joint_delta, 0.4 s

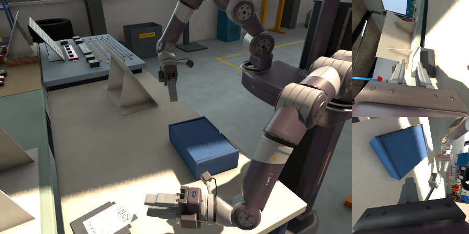R joints 23 34 9 106 -120 -55 127, 467 -189 977, 21 69 -70, 22 66 72, 0. L joints 15 82 3 63 -56 -68 117, 719 187 909, 82 -58 -5, -5 2 -100, 30. Torso joints 707. Base. Camera 834 581 1404, -37 -77 -52, -89 45 -3

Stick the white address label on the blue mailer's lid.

L474608459370502548548500 B500500500
